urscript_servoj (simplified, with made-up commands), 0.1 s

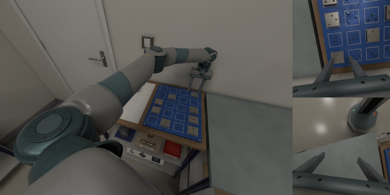R joints -30 135 29 114 123 -68 41, 519 -346 251, 0 0 -100, 0 100 0, 128. L joints 88 21 -96 50 -87 84 -124, 794 225 54, 0 1 -100, -44 90 1, 58. Torso joints 731. Base. Head 44 44. Camera 116 55 579, 51 49 -70, 69 -72 0
right: servoj([-0.5304, 2.3578, 0.5104, 1.9867, 2.1417, -1.1803, 0.7075])
right: rq_move(0)
left: servoj([1.5438, 0.3634, -1.6830, 0.8793, -1.5167, 1.4611, -2.1721])
left: rq_move(140)
set_torso([0.731])
set_base([0.000, 0.000, 0.0000])
set_head([0.7627, 0.7745])

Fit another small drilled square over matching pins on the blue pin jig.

right: servoj([-0.5317, 2.3582, 0.5099, 1.9880, 2.1402, -1.1782, 0.7090])
left: servoj([1.5691, 0.4957, -1.7030, 1.0267, -1.5060, 1.4538, -2.1010])
set_torso([0.732])
set_base([0.000, 0.000, -0.0001])
